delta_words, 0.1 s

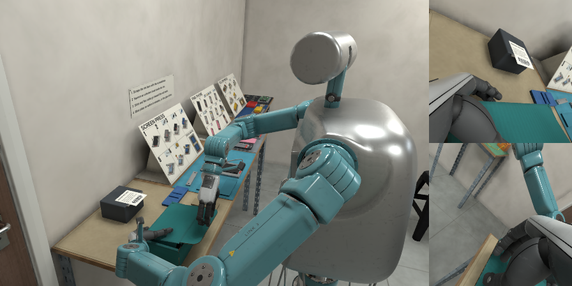R -3 572 743, 0 100 1, -33 1 -94, 29, tips 15 25 124, 21 69 125, 4 69 125. L -169 634 751, 57 25 78, 79 -42 -44, 91, tips 15 6 124, 22 -100 125, 4 -99 125. Base. Camera 702, 1 39 92, 100 -3 0

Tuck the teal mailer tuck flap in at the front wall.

R left 2 down 38 near 3 tipnear 1 close 1t500500500i500500500m500500500 L left 1 down 2 near 1 tipaway 0 close 4t495496500i500500500m500500500 B500500500
